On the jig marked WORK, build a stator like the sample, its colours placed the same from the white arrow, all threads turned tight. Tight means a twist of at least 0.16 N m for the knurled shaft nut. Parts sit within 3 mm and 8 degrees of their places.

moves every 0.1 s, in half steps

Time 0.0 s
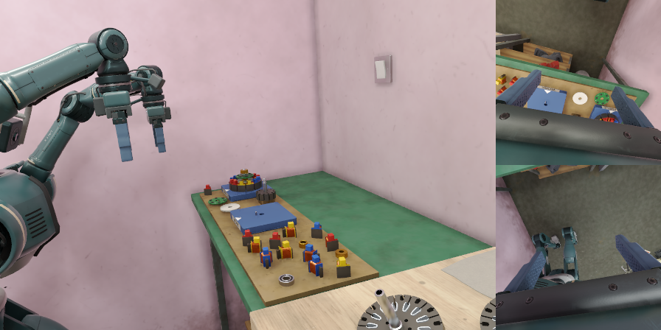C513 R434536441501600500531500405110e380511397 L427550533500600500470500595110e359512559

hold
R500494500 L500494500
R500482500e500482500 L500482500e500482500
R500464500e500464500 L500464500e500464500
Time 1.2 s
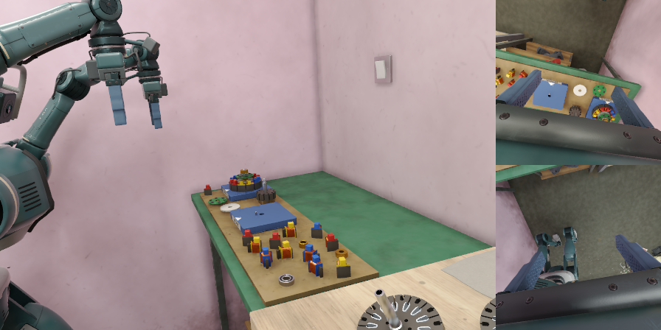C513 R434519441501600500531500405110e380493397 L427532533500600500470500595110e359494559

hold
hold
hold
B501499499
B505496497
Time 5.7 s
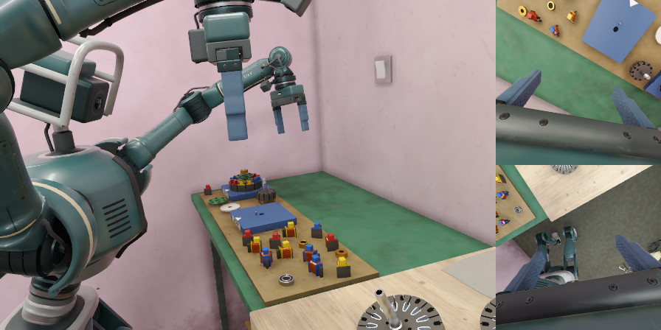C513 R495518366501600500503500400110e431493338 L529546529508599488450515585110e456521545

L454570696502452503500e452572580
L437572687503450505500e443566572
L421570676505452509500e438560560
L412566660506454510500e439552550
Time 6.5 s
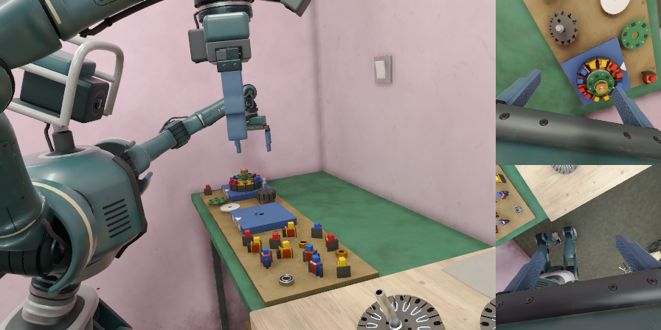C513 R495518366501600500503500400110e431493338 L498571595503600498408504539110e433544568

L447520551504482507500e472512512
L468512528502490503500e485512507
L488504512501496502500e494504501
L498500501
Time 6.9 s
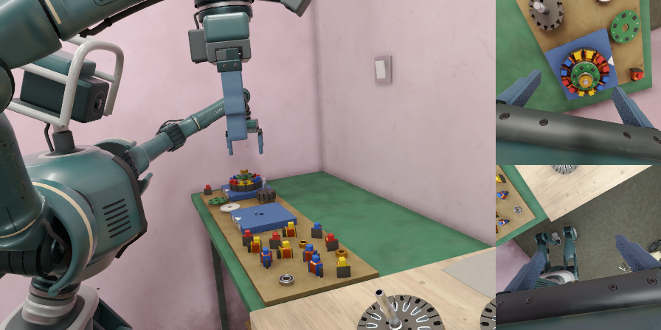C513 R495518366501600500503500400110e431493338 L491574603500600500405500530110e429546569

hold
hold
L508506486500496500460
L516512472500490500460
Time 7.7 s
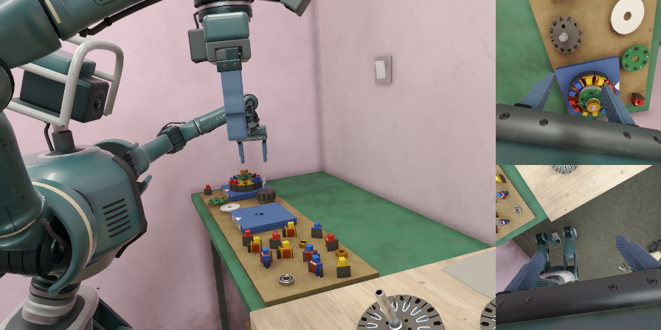C513 R495518366501600500503500400110e431493338 L499580587500600501401500514068e429548570

L538536428500476500461
L533534438500480500500
L524528455500484500500
L516522472500488500500
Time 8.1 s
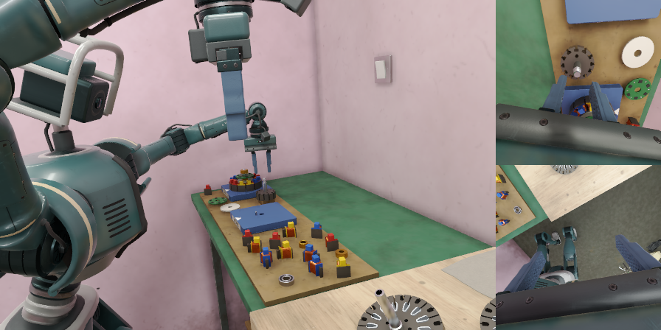C513 R495518366501600500503500400110e431493338 L504586576500600501400500501036e432550569

L508512486
L502506496
hold
hold
hold
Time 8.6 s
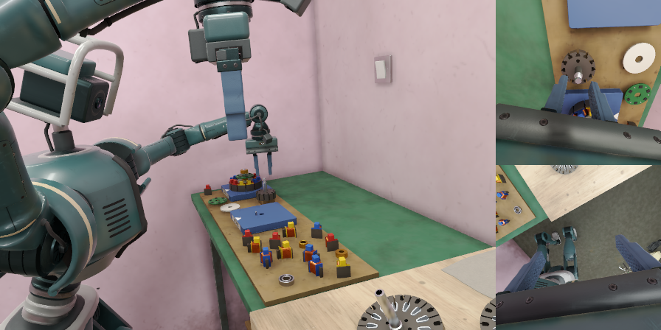C513 R495518366501600500503500400110e431493338 L505588574500600501400500498033e432550569

hold
hold
L499498503
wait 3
L500512500
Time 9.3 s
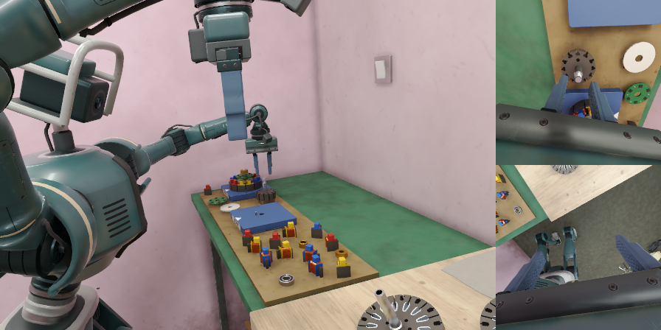C513 R495518366501600500503500400110e431493338 L505588574500600501400500498033e432550569

L500524500
L500538500
L500544500
L500542500
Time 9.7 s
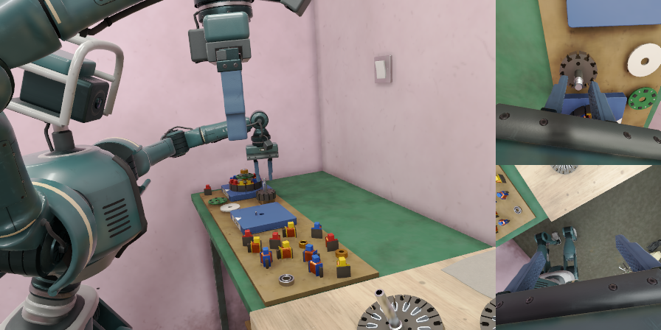C513 R495518366501600500503500400110e431493338 L505595574500600501400500499033e431552569

L500536500
L499530498
L499522498498500501500
L500512500
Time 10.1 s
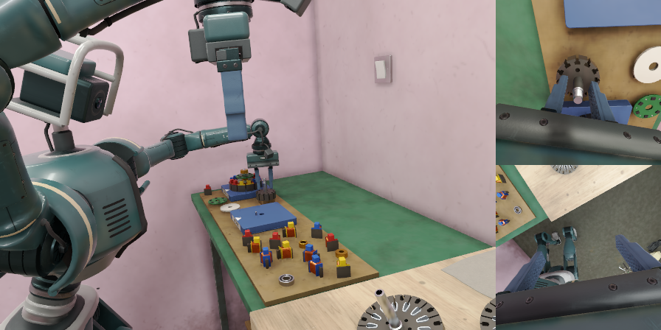C513 R495518366501600500503500400110e431493338 L505601574500600501400500499033e431554569

hold
L500500500
hold
L500498500500500500467
L500500500
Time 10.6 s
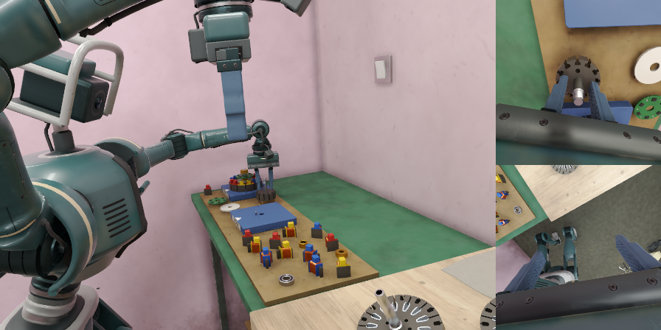C513 R495518366501600500503500400110e431493338 L505602574500600501400500499030e431554569

hold
hold
hold
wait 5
L500498500
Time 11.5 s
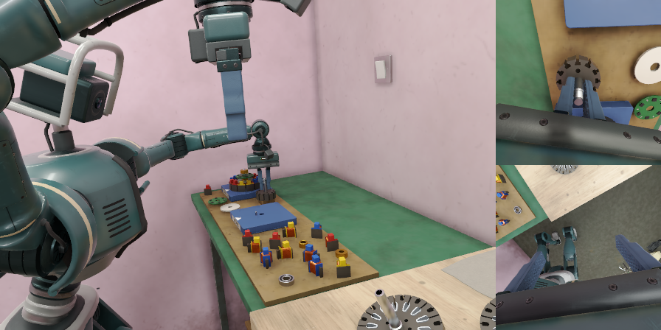C513 R495518366501600500503500400110e431493338 L505602574500600501400500499014e431554569

L500486500
L500472500
L501452497499506498500
L500444496501514497500
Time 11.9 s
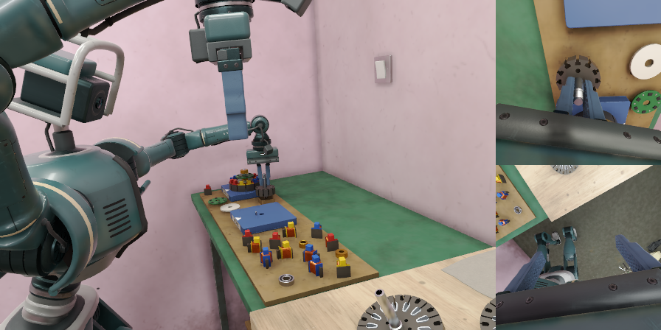C513 R495518366501600500503500400110e431493338 L505596574500600500400500501014e431553569

L498444485500526500500
L497458476500534500500
L498470466500538500500
L496480463500538500500
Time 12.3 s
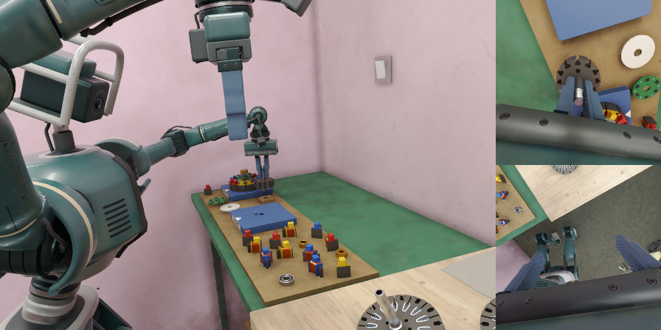C513 R495518366501600500503500400110e431493338 L505590570500600501402500522014e431551569

L495484461500538500500
L494488459500538500500
L494492459500538500500
L494494459500538500500
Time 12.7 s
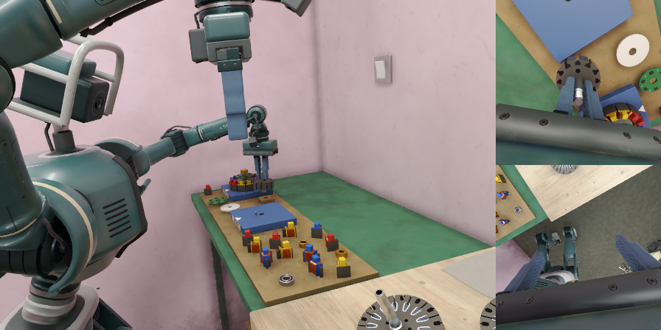C513 R495518366501600500503500400110e431493338 L504588561500600501414499551014e431551569

L494496459500538500500e496494500
L494496459500538500500
L494496459500538500500
L496498458498538501500
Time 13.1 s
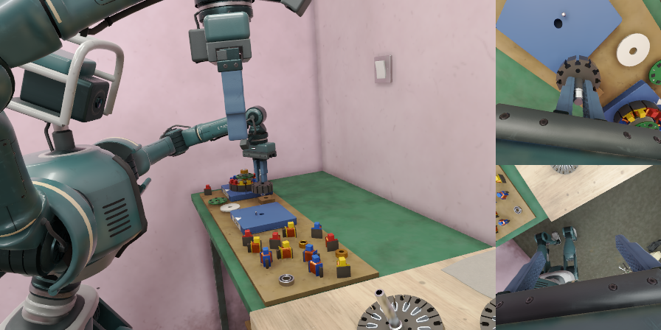C513 R495518366501600500503500400110e431493338 L502588552500600501432499573014e431550569

L496500458498538501500
L494502459500538500500
L495502461500538500500
L495502461500536500500
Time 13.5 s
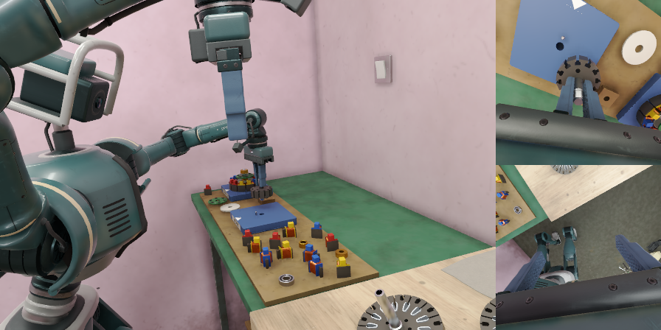C513 R495518366501600500503500400110e431493338 L501590544500600500454500589014e432551569

L496502458500538500500
L494504459500538500500
L495506461500538500500
L494508464500536500500
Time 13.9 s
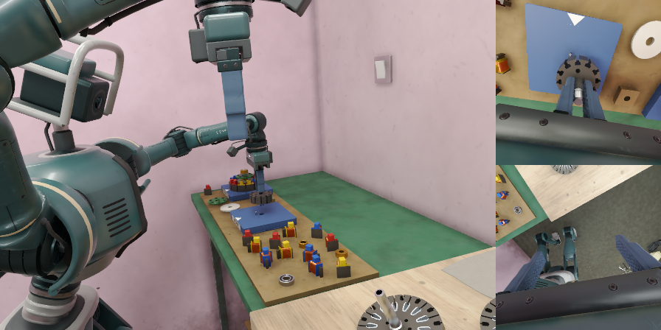C513 R495518366501600500503500400110e431493338 L500592536500600501480499598014e434551568

L496508470500532500500
L497508476500526500500
L498508485500518500500
L498508492500510500500
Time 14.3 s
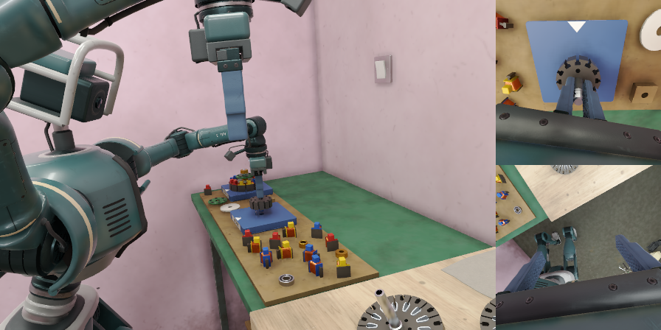C513 R495518366501600500503500400110e431493338 L500594531500600501497499600014e435552568

L499504498
hold
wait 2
L499496498
L499498498
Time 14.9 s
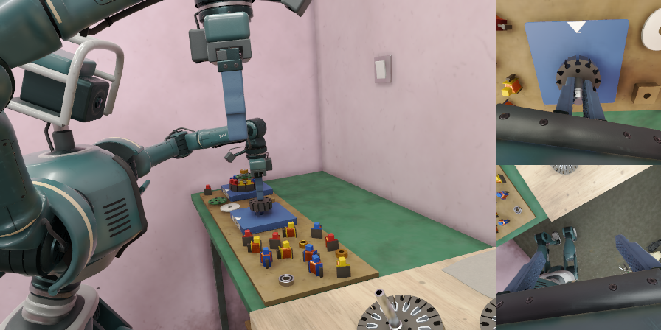C513 R495518366501600500503500400110e431493338 L500595531500600500498500600014e435553568

L499500498499502498500
hold
L497500499500500500500
L499502498
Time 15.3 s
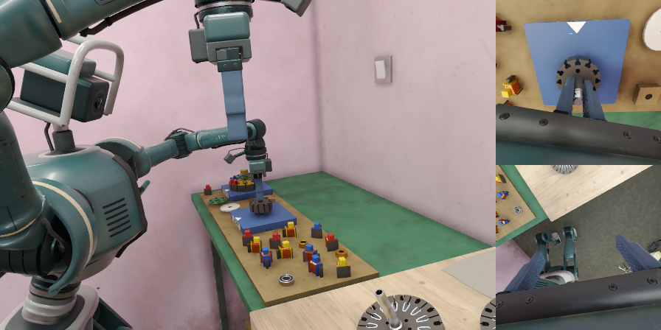C513 R495518366501600500503500400110e431493338 L500596531501600500499500600014e435553568

L499504498
L500504500
L500504500
L500506500
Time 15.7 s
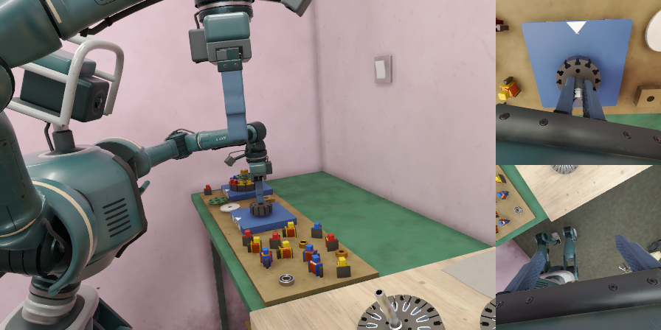C513 R495518366501600500503500400110e431493338 L500598531500600500498500600014e435553568

L499504498
L499504498
L500504500e499494498
L500504500
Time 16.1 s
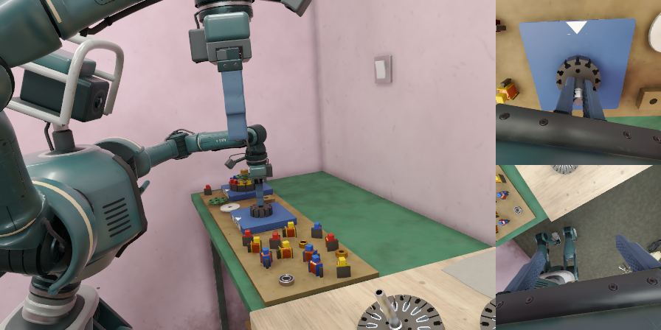C513 R495518366501600500503500400110e431493338 L500600531500600500499500600014e435553568

L500502500
hold
hold
L500496500
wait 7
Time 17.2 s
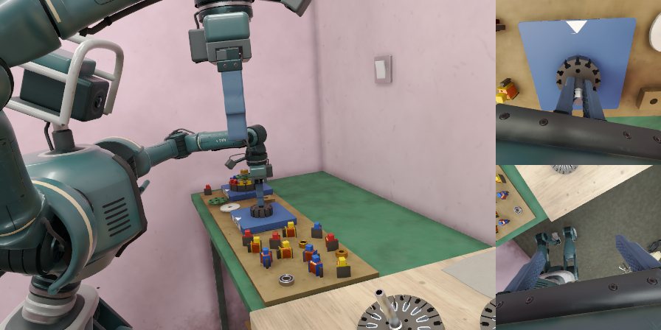C513 R495518366501600500503500400110e431493338 L500600531501600500498500600014e434553568

L500496500500500500517
L500500500
hold
hold
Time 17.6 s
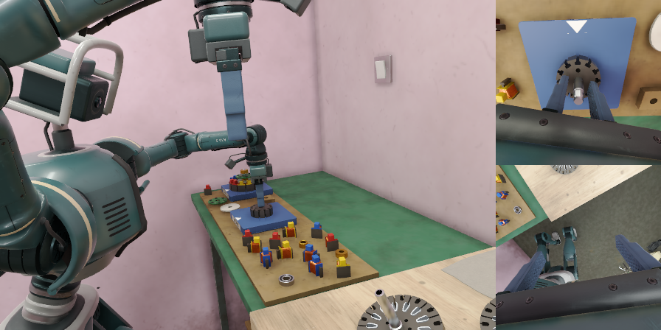C513 R495518366501600500503500400110e431493338 L500600531501600500498500600031e434553568

hold
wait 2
L497492499
L497482499
L498458501
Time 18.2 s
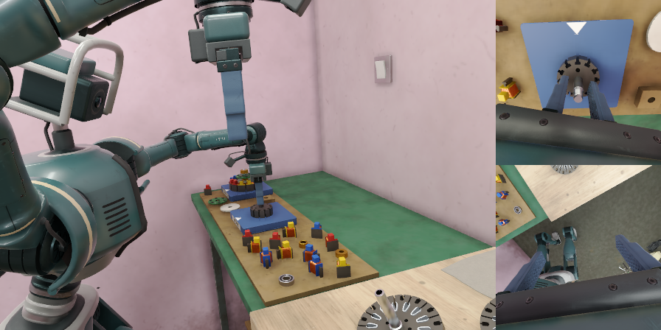C513 R495518366501600500503500400110e431493338 L499598531500600500498500600031e434553568

L500434500
L500416493
L501410483
L501436455
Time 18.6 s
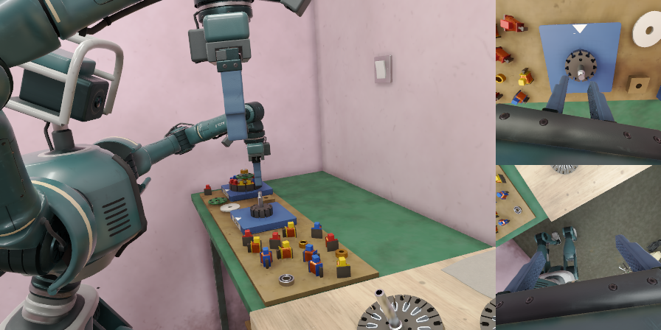C513 R495518366501600500503500400110e431493338 L500581529501600500498500600031e437549567

L500478418
L500512395e554488470
L501524390
L500528391500502500500
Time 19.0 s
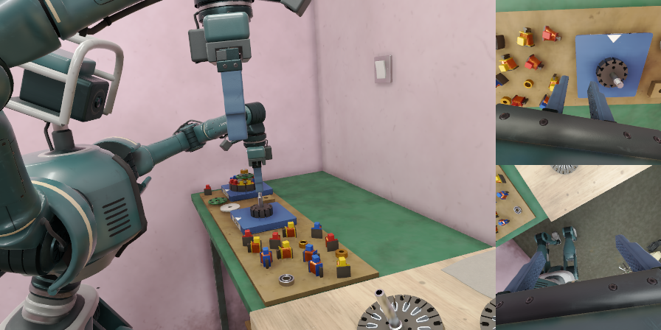C513 R495518366501600500503500400110e431493338 L499582510501600501498499600031e448547561

L500532391
L501534392
L502534394
L502538394
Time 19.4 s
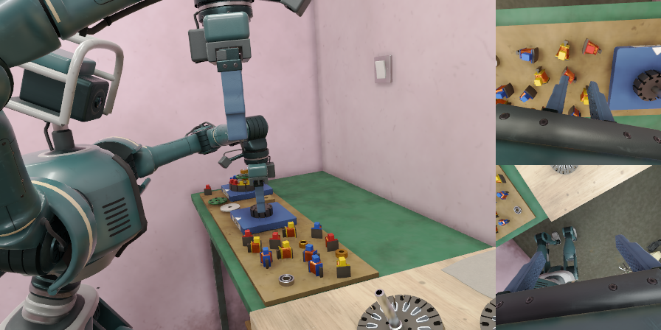C513 R495518366501600500503500400110e431493338 L499590485500600501499499600031e461548550

L500540395e559508434
L500538402e551508437
L500538414e542508442
L500534434497502499500e530514454
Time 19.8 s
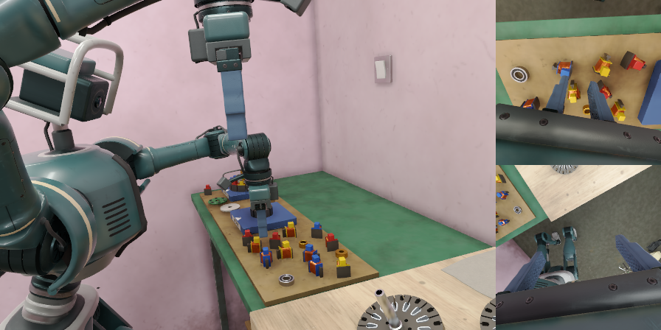C513 R495518366501600500503500400110e431493338 L499598465500600500500500600031e472550537

L500530458
L501520478
L500510493500500500500
hold
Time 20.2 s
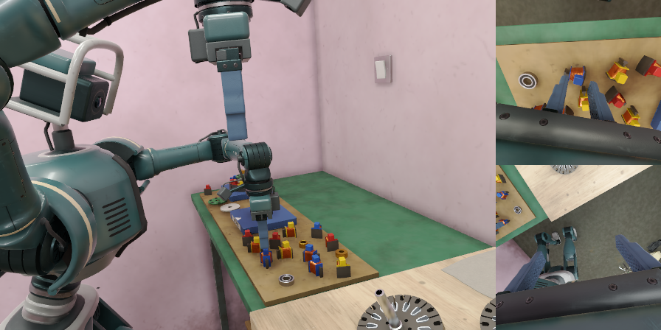C513 R495518366501600500503500400110e431493338 L499602461500600500500500600031e475552532

L500500500
hold
L500506500
L501518502
L502526503500498500500
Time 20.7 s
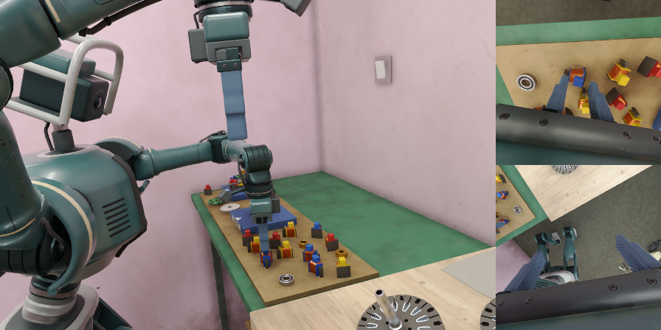C513 R495518366501600500503500400110e431493338 L499604461500600500500500600031e475553532

L501526502
L500516500
hold
L500500500
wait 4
L502500499
hold
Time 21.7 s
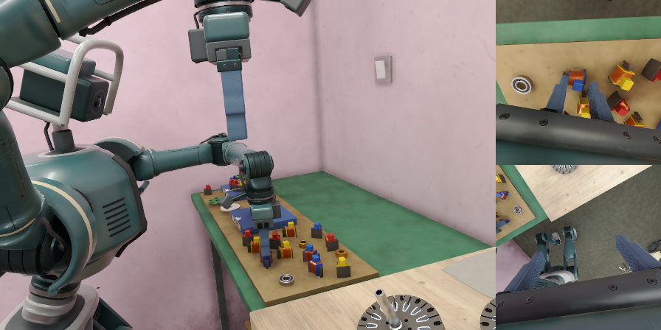C513 R495518366501600500503500400110e431493338 L499607461500600500499500600031e475555532

hold
L500500500500500500469
hold
hold
hold
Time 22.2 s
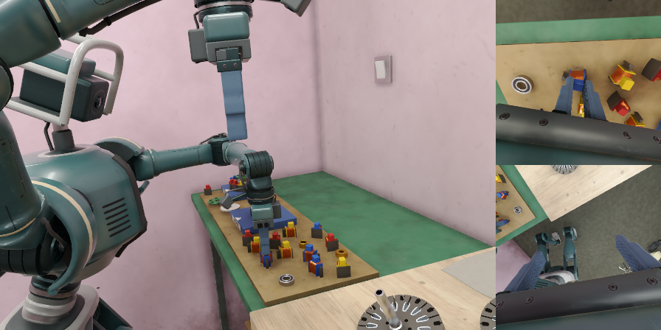C513 R495518366501600500503500400110e431493338 L499607461500600500499500600015e475555532

hold
hold
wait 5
L500492500
L499480503500496500500
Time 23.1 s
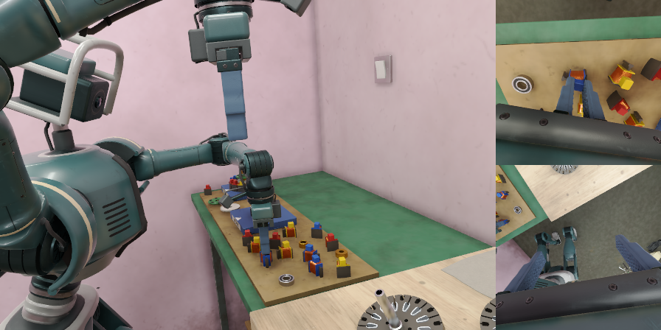C513 R495518366501600500503500400110e431493338 L499606461500600500499500600014e475554532

L499464517500490500500
L495452538500484500500
L491448563500480500500
L489450583500474500500
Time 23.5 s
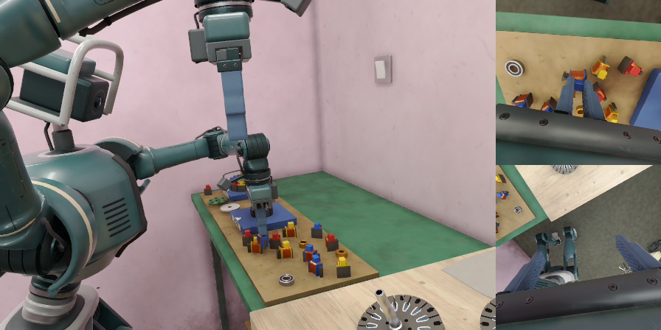C513 R495518366501600500503500400110e431493338 L498596471501600500487500599014e471551538

L486460597501472502500
L487466603500472500500
L486474604500472500500
L486478604501472502500e428492562
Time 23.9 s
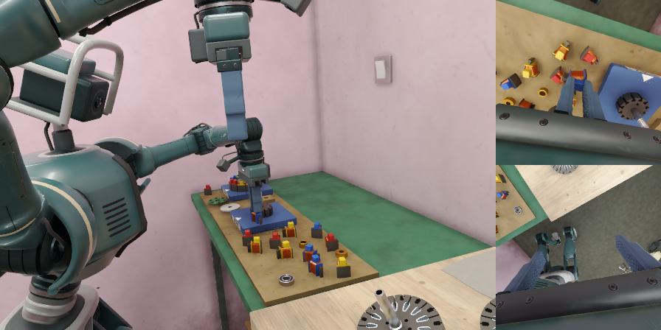C513 R495518366501600500503500400110e431493338 L496590492501600500466501594014e458549553

L486482604501472502500
L488486605500472500500
L488490608500472500500
L485494607503472501500
